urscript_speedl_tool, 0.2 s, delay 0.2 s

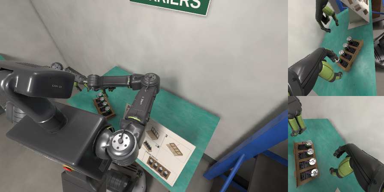R -273 663 605, -1 100 -3, 24 3 97, 43, tips 15 18 124, 23 76 125, 7 76 125, -10 41 66, -22 39 60. L -472 693 673, 0 100 0, -100 0 0, 44, tips 15 -17 124, 24 -76 125, 6 -76 125, -10 -41 66, -21 -39 59. Base. Camera 1675, -4 76 65, 100 5 0

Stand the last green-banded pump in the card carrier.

speedl(in_tool([-0.002, 0.001, -0.001, 0.00, 0.00, 0.00]), a=5) # right
rq_move(139) # right
set_thumb([0.000, 0.000, 0.000]) # right
set_index([0.000, 0.000, 0.000]) # right
set_middle([0.000, 0.000, 0.000]) # right
set_ring([0.000, 0.000, 0.000]) # right
set_little([0.000, 0.000, 0.000]) # right
speedl(in_tool([0.000, 0.000, 0.000, 0.00, 0.00, 0.00]), a=5) # left
rq_move(138) # left
set_thumb([0.000, 0.000, 0.000]) # left
set_index([0.000, 0.000, 0.000]) # left
set_middle([0.000, 0.000, 0.000]) # left
set_ring([0.000, 0.000, 0.000]) # left
set_little([0.000, 0.000, 0.000]) # left
set_base([0.000, 0.000, 0.00])
